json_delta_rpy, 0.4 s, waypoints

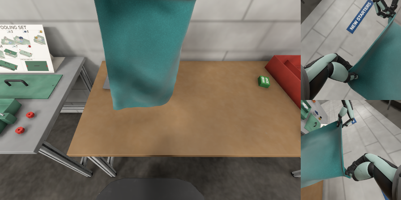R 502 -119 1381, 50 1 -86, 60 71 36, 0, tips 11 42 102, 18 38 103, 3 46 106. L 501 109 1383, 50 0 -87, -84 25 -48, 0, tips 15 -31 105, 19 -44 106, 3 -38 105. Base. Head 0 49. Camera 92 0 1466, 63 0 -78, 0 -100 0

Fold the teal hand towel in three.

{"right": {"position": {"x": 0.2, "y": -1.2, "z": 0.2}, "rotation": {"roll": -0.2, "pitch": 0.0, "yaw": 0.0}, "thumb": {"thumb_x": 8.2, "thumb_y": 31.0, "thumb_z": -22.9}, "index": {"index_x": -2.1, "index_y": -19.6, "index_z": -12.8}, "middle": {"middle_x": 1.2, "middle_y": -17.0, "middle_z": -10.0}}, "left": {"position": {"x": -0.1, "y": 0.8, "z": -0.6}, "rotation": {"roll": -0.1, "pitch": 0.0, "yaw": 0.1}, "thumb": {"thumb_x": 4.9, "thumb_y": -42.1, "thumb_z": -26.8}, "index": {"index_x": -3.8, "index_y": 28.3, "index_z": -17.4}, "middle": {"middle_x": 1.6, "middle_y": 12.4, "middle_z": -8.3}}, "base": {"forward": 0.0, "left": 0.2, "turn_left": 0.0}, "head": {"pan": 0.1, "tilt": -0.1}}
